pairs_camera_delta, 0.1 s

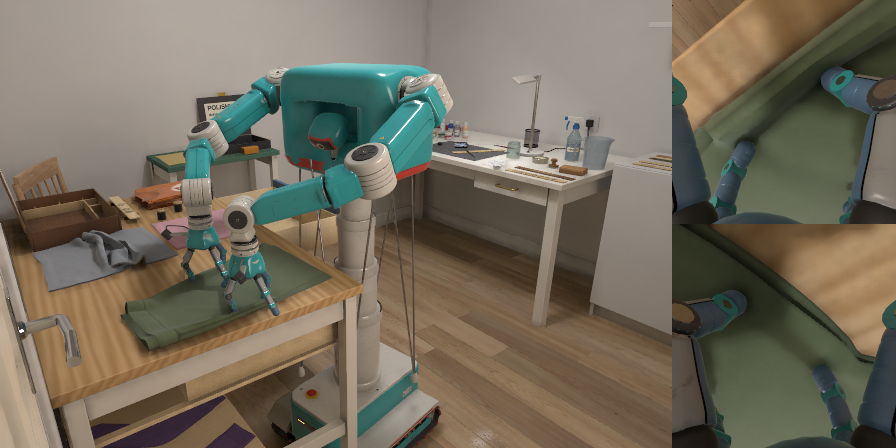R -334 123 1290, 1 94 35, 67 -27 69, 69, tips 0 -42 123, 94 0 110, 0 41 123, -92 0 112. L -199 179 1149, 1 93 36, -68 27 -69, 70, tips 0 41 123, 93 0 111, 0 -42 123, -96 0 109. Base. Camera 1383, -2 -94 -35

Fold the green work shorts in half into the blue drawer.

R: position x=+1 y=+5 z=+2 rotation rx=-0.1 ry=+0.0 rz=+0.0 grip=+1 thumb thumb_x=+0 thumb_y=+0 thumb_z=+0 index index_x=+3 index_y=+0 index_z=-3 middle middle_x=+0 middle_y=+0 middle_z=+0 ring ring_x=-4 ring_y=+0 ring_z=-4 | L: position x=+0 y=+6 z=+3 grip=+1 thumb thumb_x=+0 thumb_y=+0 thumb_z=+0 index index_x=+3 index_y=+0 index_z=-3 middle middle_x=+0 middle_y=+0 middle_z=+0 ring ring_x=-1 ring_y=+0 ring_z=-1 | base forward=+0 left=+0 turn_left=+0.0
